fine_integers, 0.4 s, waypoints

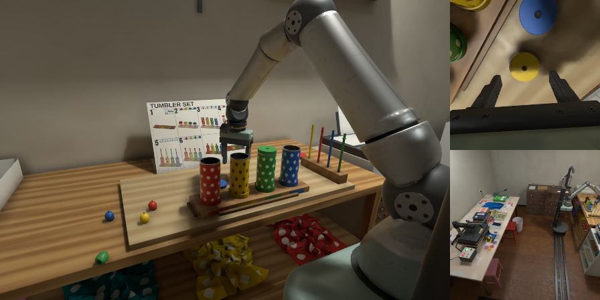R 594 56 85, 0 0 -100, 75 66 0, 75. Base. Camera -148 447 419, 86 -40 -33, -42 -91 1
59368,5623,8484,-12925,-28634,-11,7499,0,0,0

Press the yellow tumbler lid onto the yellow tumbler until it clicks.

59368,5623,7084,-12892,-28661,-40,7499,0,52,1
